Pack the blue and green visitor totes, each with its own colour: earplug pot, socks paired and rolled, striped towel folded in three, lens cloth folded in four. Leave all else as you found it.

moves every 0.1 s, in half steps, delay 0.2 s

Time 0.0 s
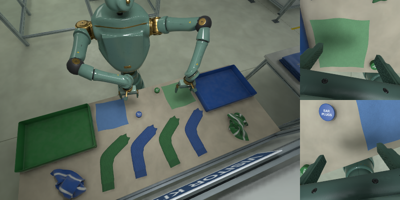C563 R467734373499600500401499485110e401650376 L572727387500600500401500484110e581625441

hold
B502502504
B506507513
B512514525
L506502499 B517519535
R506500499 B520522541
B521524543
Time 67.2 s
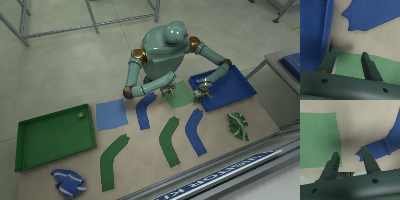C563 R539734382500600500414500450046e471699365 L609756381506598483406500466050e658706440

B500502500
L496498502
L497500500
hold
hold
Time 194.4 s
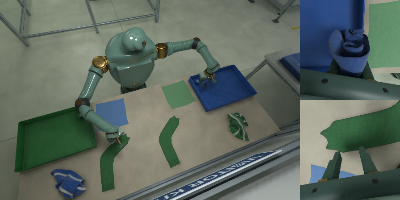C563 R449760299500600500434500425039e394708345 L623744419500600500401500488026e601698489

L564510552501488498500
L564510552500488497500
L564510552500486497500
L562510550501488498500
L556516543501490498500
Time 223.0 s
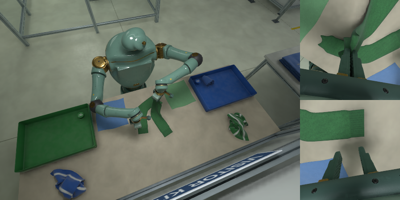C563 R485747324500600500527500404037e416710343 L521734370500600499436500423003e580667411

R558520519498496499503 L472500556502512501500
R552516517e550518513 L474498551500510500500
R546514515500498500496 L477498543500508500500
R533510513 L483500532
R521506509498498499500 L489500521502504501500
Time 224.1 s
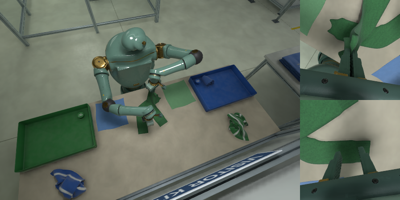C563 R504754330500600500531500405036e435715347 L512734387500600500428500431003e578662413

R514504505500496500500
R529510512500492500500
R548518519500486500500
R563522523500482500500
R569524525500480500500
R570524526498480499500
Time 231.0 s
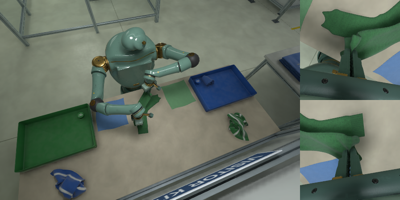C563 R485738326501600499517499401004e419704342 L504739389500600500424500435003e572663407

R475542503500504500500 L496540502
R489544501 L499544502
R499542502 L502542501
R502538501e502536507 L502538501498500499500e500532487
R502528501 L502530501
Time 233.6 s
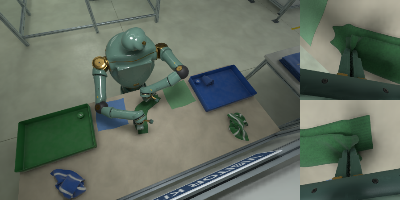C563 R489765326500600500513500401004e420723347 L515765390532591527431542441003e557676392

R512516501 L509514502
R508516499 L504514501
R507514500 L503512500
R506514502e510516507 L501512498
R504512501 L501510498
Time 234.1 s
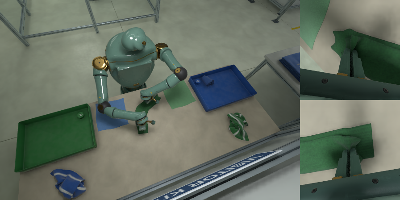C563 R492769326500600500513500401004e424726348 L517769390536588530433547443003e555679391

R503508500 L500506500
hold
hold
hold
R499500502500500500490 L502500501496500505490
L502502501491500511500
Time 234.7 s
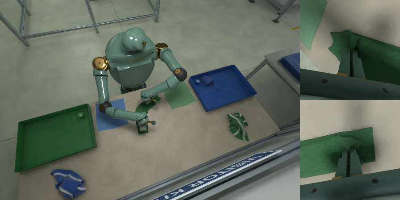C563 R493771326500600500513500401004e426728349 L518771389536588530433547443003e555680390

L502502501485500516500
R502498501 L499502502483500519500e559512525
L499502502481500521500
L502502501481500521500
L502502501481500521500
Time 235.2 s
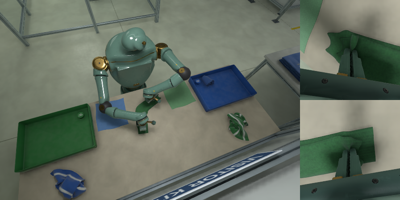C563 R493771326500600500513500401003e426728349 L518771389526594522428534439003e563681394

L500502500480500523500
L500502500481500521500
L500500500483500519500
R499502502 L500502500489500514500
R499504502500500500515 L500504503494500508515
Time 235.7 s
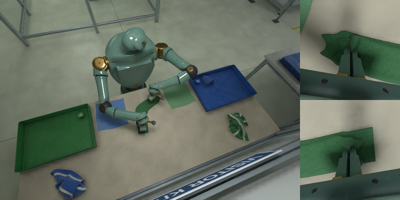C563 R493771326500600500513500401003e426728349 L518772389507600506424509436003e577685403

R500504497500500500504 L502504501498500503505
R501502496500500500497 L502502504499500502494
R501500496 L504500505
R501500496500500500507 L505500506500500500507
R500500493 L506500505
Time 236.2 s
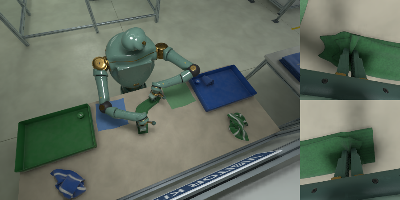C563 R493772325500600500513500401012e426729350 L518772389500600500424500435012e582688407

R500500493500500500507 L506500505500500500506
R500498493 L506498505
R499498494500500500507 L505498506500500500507
R500498493 L505500506
R500500493500500500504 L504500505500500500504
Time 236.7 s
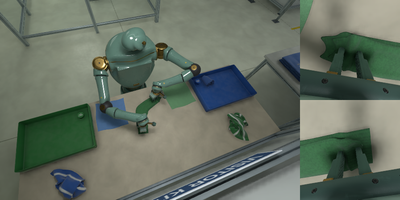C563 R494772324500600500513500401026e427728350 L520772391500600500424500435025e584688408

L504500505
R500498497 L505500504
R500498497
hold
hold
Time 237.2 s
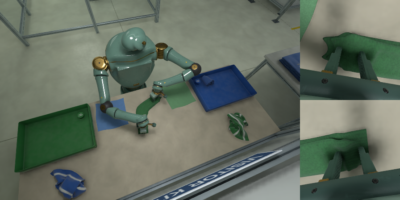C563 R494772322500600501513501401037e428728350 L521772392500600500424500435036e585688410

hold
R499490502 L499490502
R499478502 L499478502
R500462503 L502460501
R501452506500502500500 L509448502
R500450510500506500500 L526446505498502499500
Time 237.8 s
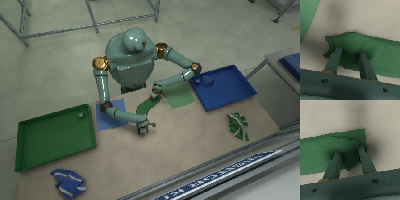C563 R494770322500600500513500401037e428727349 L521771392500600500424500435036e585687410

R502456517500510500500 L547450508497502498500
R503464525500514500500 L568456510495502496500
R504472531500516500500 L584462512496504495500
R504478534500518500500 L592466515496504495500
R506478532502520501500 L595466515496504495500
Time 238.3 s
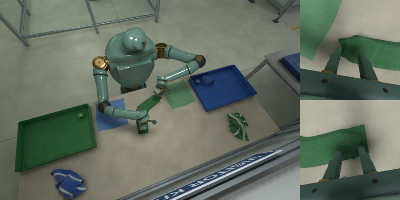C563 R494759325500600500506500400037e427719346 L530758393501600497423499436036e592678422

R504478534502520501500 L596466513495506496500
R504478534500518500500 L594466512494506495500
R504478534500518500500e501484496 L594468512495504494500
R504478534502518501500 L596468513495504494500
R508480536502518501500 L596468513495504494500
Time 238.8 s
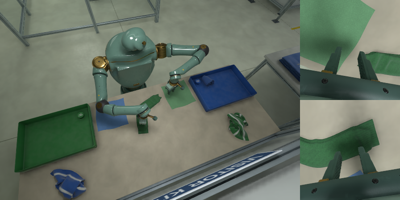C563 R495754334500600500489500401037e425714344 L554749396504600493420499440036e603680450

R510482540500520500500 L597470512495502494500
R513486548500522500500 L598474510493500492500
R519490555500524500500 L601478507492500491500
R525494562500526500500 L602484505492498491500
R528498569500526500505 L604486506490496490500
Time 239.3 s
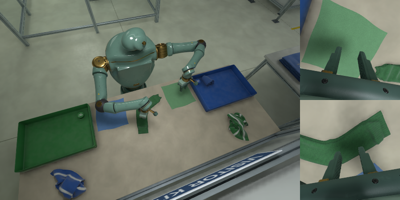C563 R498749344500600500472500404037e427708344 L579741399508599487419499442036e605689472

R531498572503526500500e537488508 L604488506490494490500
R529498570503528500497e538490509 L605488505490494490500
R529498570500528500500e540486510 L603486504489496489500
R529500570500526500500 L603486504489496489500
R529500570500526500500 L602486505489496489500
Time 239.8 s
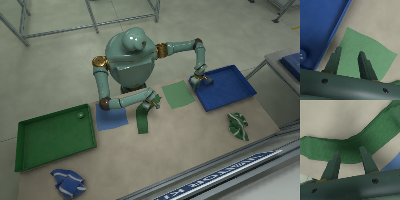C563 R505748361500600500449500414042e435704345 L605737400515597479420500440036e603696483

R529498570500526500500 L602488505490494490500
R527498566501526498500 L598488504489494491500
R525498559501524498500 L588488504489496491500
R517500546501518498504 L568490504492498491500
R511498531500510500500 L546492503495498494500
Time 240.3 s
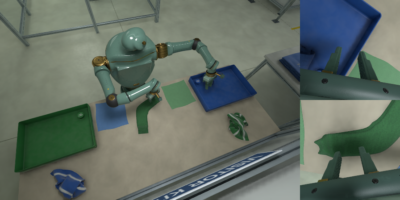C563 R512748379500600499430500428038e447698349 L631734401523593471422499437036e602698487

R505498516 L524494501
R501498506500502500497
hold
hold
R500500500
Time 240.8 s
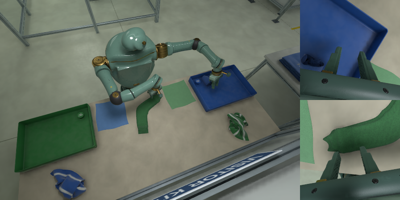C563 R515748386500600499424500435039e452695352 L641733402527591467423499436036e602698487

hold
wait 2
R505506506499500502504e509510505
R510514513498500503503
R520526523495500506500 L500500500
R528534529493500510500
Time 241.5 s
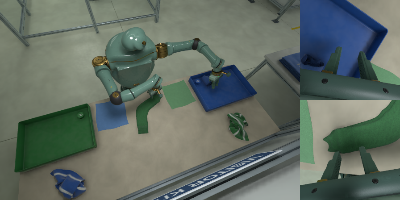C563 R516749386500600499424499435043e453696352 L641733402527591467423500436036e602698487

R533540536491500511500
R532542534491500508500
R525542527492500507500
R518542519495500504506
R509542512e513534515
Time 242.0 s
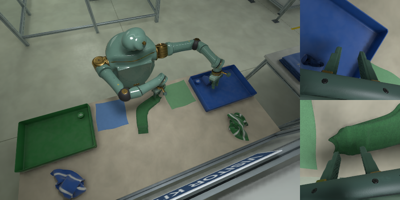C563 R523758393492599493424489436042e465699361 L641733401527591467423500436036e602698486

R502540504e502538507
R500534500500500500497
R500528500
R499522502
R499516502
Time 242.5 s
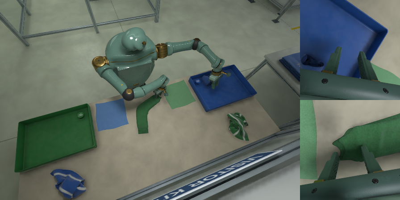C563 R525769396489599491424486436048e469706365 L641733401527591467423500436036e602698486

R500510500
R500506500
hold
R497502500
hold
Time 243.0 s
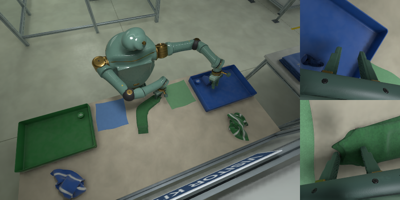C563 R525773396489599491424486436045e469709366 L641733401527591467423500436036e602698486

hold
R497502498500500500495
R495502496499500502500
R494500495499500502495
R492500494
R492500494499500502495
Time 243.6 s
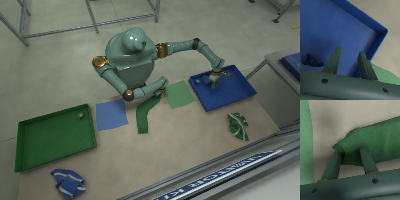C563 R525773396489599491424486436036e469709365 L641733401527591467423500436036e602698486

R494500495
R492498497499500502495
R492498497499500502500
R494498495499500502495
R494500495499500502500
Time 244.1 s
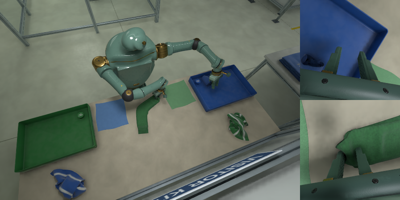C563 R523773394488599490425485436026e468708364 L641733401527591467423500436036e602698486

R494500495499500502495
R494498495499500502500
R494498498499500502495
hold
R500500500500500500497
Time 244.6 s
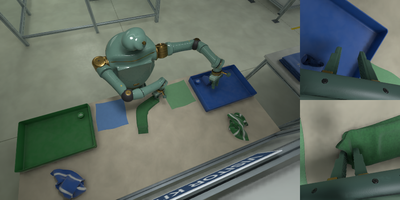C563 R522773393487599489425483436011e467708364 L641733401527591467423500436036e602698486

hold
R500500500500500500497
hold
hold
hold
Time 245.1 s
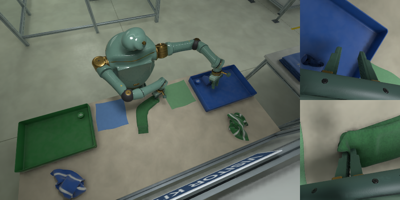C563 R522773393486598489425483436004e467707363 L641733401527591467423500436036e602698486

hold
R497496500502500497504
R496490499505500494500
R495484496509500489500
R494480495511500486500
R492480494512500484500
R492480494514500485500
R490484493515500484500
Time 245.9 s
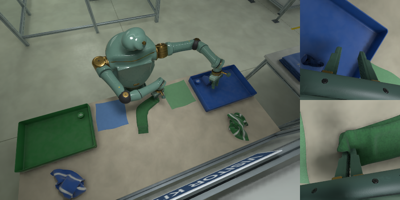C563 R521770392494600494424491436005e462708359 L641733401527591467423500436036e602698486

R490488493516500482500e448532475
R489490491515500481500e446538479
R489490491515500481500e445536480
R488492493517500481500
R489492491516500482500
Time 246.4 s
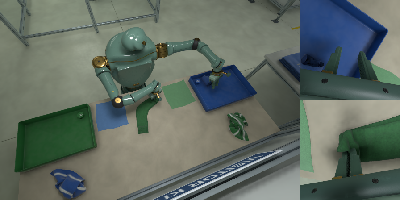C563 R519766390509599507424512436004e450714353 L641733401527591467423500436036e602698486

R490492493514500485500
R494494495509500489500
hold
R498498499501500498500
R499498502
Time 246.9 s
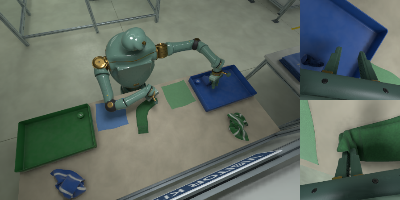C563 R516764388523595519427530438004e438721349 L641733401527591467423500436036e602698486

hold
R499500502501500498490
R497500498505500494500
R490502493509500489500
R486502489515500484500
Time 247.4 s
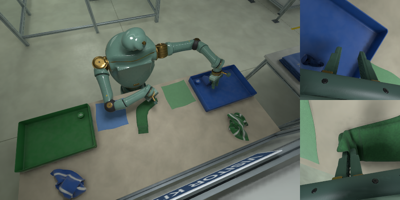C563 R516764388524595520428532439004e437721349 L641733401527591467423500436036e602698486

R483502487517500481500
R481502485520500477500
R481504485518500476500
R483506487516500479500
R483508487515500484500
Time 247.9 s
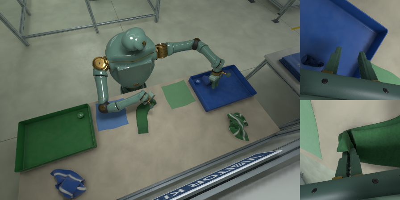C563 R512765385539586533434551444004e424730350 L641733401527591467423500436036e602698486

R484510488513500487500
R484512488510500487500
R486512489510500487500
R486512489511500489514
R490508493509500492504
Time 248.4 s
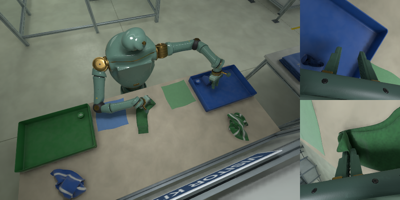C563 R508767381550576542442565451004e411739354 L641733401527591467423500436036e602698486

R494504495505500494495
hold
hold
R499500502
R499500502500500500503
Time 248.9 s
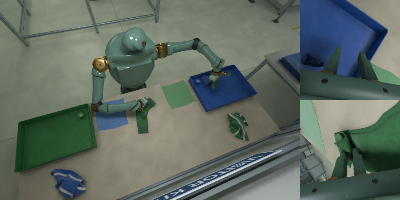C563 R506769380554570546446571454013e405742357 L641733401527591467423500436036e602698486

hold
hold
R495496496
R490492493
R486488489
R483486489500500500504
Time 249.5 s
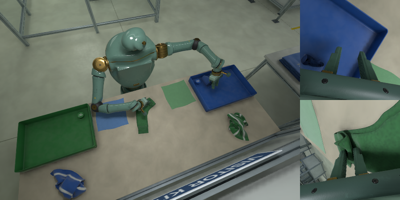C563 R506769380554570546446571454016e405742357 L641733401527591467423500436036e602698486

R484484488498500503500
R489484491494500508500
R497484498489500514500
R504484505483500519506
R507482508479500524500
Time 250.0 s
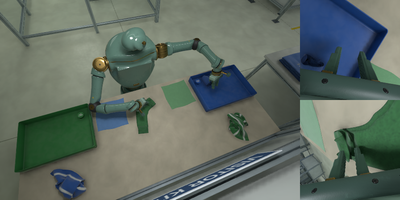C563 R502765377552573545445569453020e403738355 L641733401527591467423500436036e602698486

R508482509478500526505e559452472
R508482506478500526500
R508482506478500526504
R507480508479500527500
R507480508481498525503
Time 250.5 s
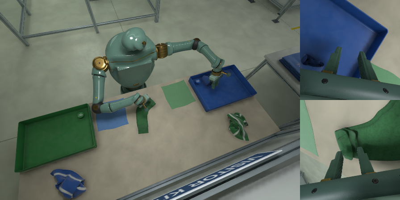C563 R504761378536588530433547443031e415727348 L641733401527591467423500436036e602698486

R505482506483498519500
R504486505486500515500
R502492504493500510500
hold
hold
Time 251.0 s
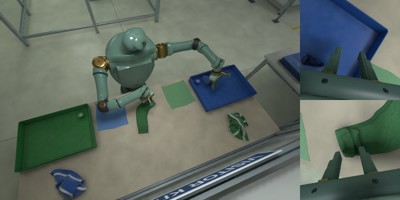C563 R506757379518597515426523437038e429712345 L641733401527591467423500436036e602698486

hold
R505500506495500506500
R513502513489500511500
R523504520483500519500
R526506525480500523500
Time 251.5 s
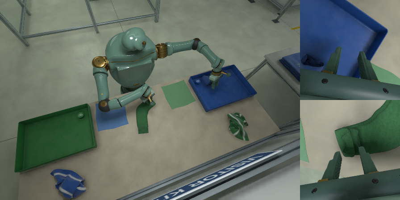C563 R506757380514598513425519436038e432709345 L641733401527591467423500436036e602698486

R528506526479500524500
R528506526478500526500e590462544
R526506525478500526500
R523510525479500524500
R517520518481500521500
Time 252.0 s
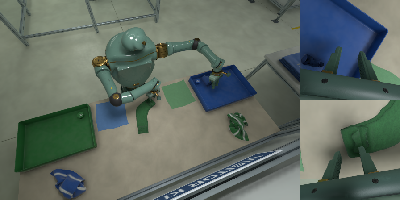C563 R513758386494600495424493435038e453699352 L641733401527591467423500436036e602698486

R510530510484500518500
R502534504489500511500
R497532500492500507500
R494528495496500505500
R490522493498500503500
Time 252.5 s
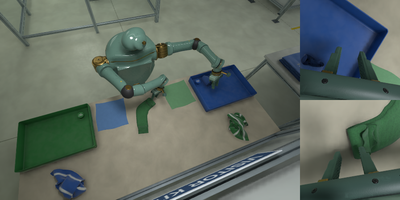C563 R517765389476595480427469439038e469696364 L641733401527591467423500436036e602698486

R486514489
R484508488
R484506488
R486506489
R490508493e492512491
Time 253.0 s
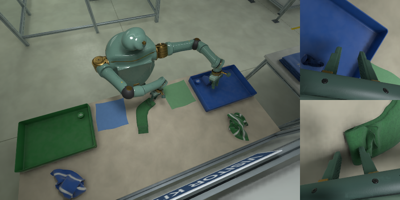C563 R514770387474594478428466439038e468698364 L641733401527591467423500436036e602698486

R495508496e495514496
hold
hold
hold
hold
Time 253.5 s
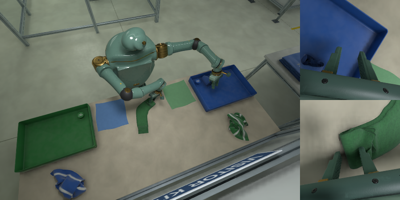C563 R512771385474594478428466439038e466700362 L641733401527591467423500436036e602698487

R500500500500500500495
R498500499
R498500499501500498495
R497500500501500498495
R497500500501500498495
R497500500501500498495
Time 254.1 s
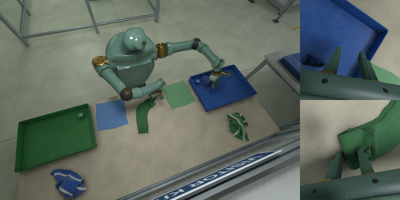C563 R512772385474594478428467439031e466700362 L641733401527591467423500436036e602698486

R500498500501500498495
R498498499501500498495
R498500499501500498495
R497500500501500498495
R499500502501500498495
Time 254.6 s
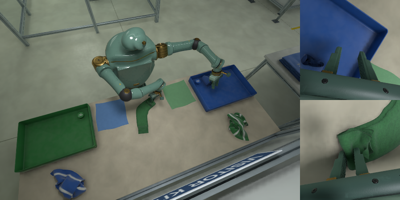C563 R512771385476595479428468439018e465701361 L641733401527591467423500436036e602698486

R500498500500500500496
R500500500500500500497
R500500500500500500497
hold
hold
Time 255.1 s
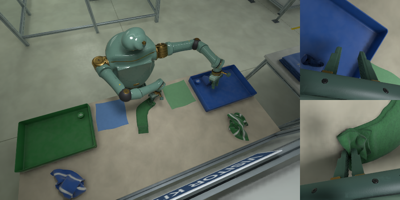C563 R512771385476595480427469439008e464701360 L641733401527591467423500436036e602698487

hold
R499500502500500500497
R499500502500500500504
hold
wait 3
R497498500504500495500
